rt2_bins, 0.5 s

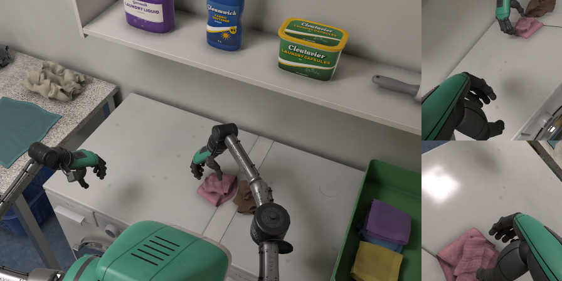R 627 49 915, -3 -28 -96, 10 95 -29, 62, tips 15 8 124, 21 86 126, 4 85 126, -12 86 121, -27 85 110. L 450 377 1006, 1 0 -100, -87 50 -1, 38, tips 15 -20 125, 21 -73 125, 4 -73 125, -13 -73 122, -27 -75 110. Base. Camera -271 -184 2066, 67 17 -72, 25 -97 0

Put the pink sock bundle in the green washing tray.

0 128 128 114 128 128 128 89 128 128 128 128 128 128 128 128 128 128 128 128 128 128 128 128 128 128 128 128 128 155 128 128 128 128 128 128 128 128 128 128 128 128 128 128 128 128 128 128
